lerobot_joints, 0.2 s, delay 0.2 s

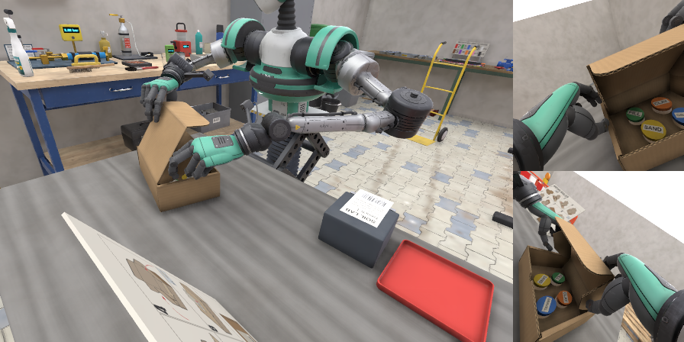R joints 61 44 -59 119 30 -47 41, 542 -1 148, 42 30 -85, 69 50 52, 60, tips 15 9 124, 24 85 125, 6 84 125, -10 40 66, -21 39 60. L joints 56 68 -57 107 68 -24 27, 587 203 89, 30 -42 -86, -88 22 -41, 37, tips 19 -27 123, 23 -79 125, 7 -79 125, -10 -41 65, -21 -39 59. Torso joints 237. Base. Camera 871 670 409, -64 -59 -49, -70 71 7
{"right_j1.pos": 61.5, "right_j2.pos": 43.7, "right_j3.pos": -59.1, "right_j4.pos": 119.3, "right_j5.pos": 30.3, "right_j6.pos": -47.3, "right_j7.pos": 40.6, "right_grip.pos": 63, "right_thumb_x.pos": 14.6, "right_thumb_y.pos": 9.3, "right_thumb_z.pos": 124.0, "right_index_x.pos": 23.5, "right_index_y.pos": 85.0, "right_index_z.pos": 125.4, "right_middle_x.pos": 6.0, "right_middle_y.pos": 84.1, "right_middle_z.pos": 125.2, "right_ring_x.pos": -9.7, "right_ring_y.pos": 40.2, "right_ring_z.pos": 65.7, "right_little_x.pos": -21.1, "right_little_y.pos": 39.4, "right_little_z.pos": 59.6, "left_j1.pos": 56.0, "left_j2.pos": 68.2, "left_j3.pos": -57.4, "left_j4.pos": 106.5, "left_j5.pos": 67.8, "left_j6.pos": -23.8, "left_j7.pos": 27.3, "left_grip.pos": 38, "left_thumb_x.pos": 19.1, "left_thumb_y.pos": -27.4, "left_thumb_z.pos": 122.6, "left_index_x.pos": 23.2, "left_index_y.pos": -78.7, "left_index_z.pos": 124.8, "left_middle_x.pos": 6.5, "left_middle_y.pos": -79.4, "left_middle_z.pos": 124.8, "left_ring_x.pos": -10.3, "left_ring_y.pos": -40.7, "left_ring_z.pos": 65.0, "left_little_x.pos": -21.3, "left_little_y.pos": -39.3, "left_little_z.pos": 58.6, "t1.pos": 237.2, "forward.pos": 0.0, "left.pos": 0.0, "turn_left.pos": 0.0}

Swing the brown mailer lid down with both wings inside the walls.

{"right_j1.pos": 53.3, "right_j2.pos": 45.4, "right_j3.pos": -57.9, "right_j4.pos": 123.9, "right_j5.pos": 18.2, "right_j6.pos": -43.7, "right_j7.pos": 46.6, "right_grip.pos": 61, "right_thumb_x.pos": 15.6, "right_thumb_y.pos": 10.4, "right_thumb_z.pos": 124.0, "right_index_x.pos": 24.3, "right_index_y.pos": 82.1, "right_index_z.pos": 125.4, "right_middle_x.pos": 5.6, "right_middle_y.pos": 84.5, "right_middle_z.pos": 125.1, "right_ring_x.pos": -9.7, "right_ring_y.pos": 40.1, "right_ring_z.pos": 65.7, "right_little_x.pos": -20.9, "right_little_y.pos": 39.4, "right_little_z.pos": 59.7, "left_j1.pos": 55.5, "left_j2.pos": 67.5, "left_j3.pos": -57.9, "left_j4.pos": 105.7, "left_j5.pos": 66.9, "left_j6.pos": -23.2, "left_j7.pos": 27.2, "left_grip.pos": 52, "left_thumb_x.pos": 14.9, "left_thumb_y.pos": -14.1, "left_thumb_z.pos": 124.7, "left_index_x.pos": 23.8, "left_index_y.pos": -79.0, "left_index_z.pos": 124.9, "left_middle_x.pos": 6.5, "left_middle_y.pos": -78.9, "left_middle_z.pos": 124.9, "left_ring_x.pos": -10.5, "left_ring_y.pos": -40.8, "left_ring_z.pos": 65.2, "left_little_x.pos": -20.5, "left_little_y.pos": -39.3, "left_little_z.pos": 57.8, "t1.pos": 236.6, "forward.pos": 0.0, "left.pos": 0.0, "turn_left.pos": 0.0}
